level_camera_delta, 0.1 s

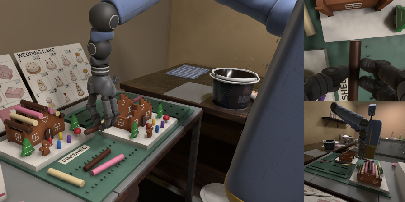R -162 406 832, -1 100 -1, 79 0 -61, 14, tips 0 -19 177, 15 17 178, -15 18 178. Camera 503, 1 36 93, 100 -4 0

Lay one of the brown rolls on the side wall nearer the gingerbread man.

R507491508500518500486t500503498i500498500m500498499
